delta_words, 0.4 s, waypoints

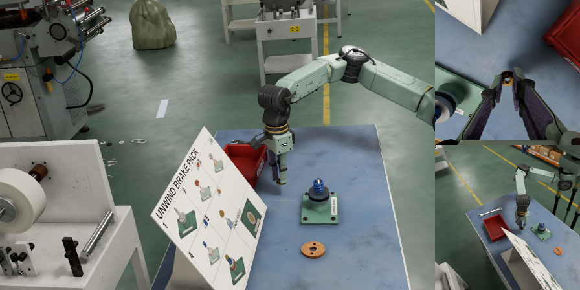R 88 767 1303, 0 100 0, -33 0 94, 16. Base. Camera 830, -6 44 90, 99 13 0

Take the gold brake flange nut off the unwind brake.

R left 6 down 38 away 8 cw 19 close 6 B500500500
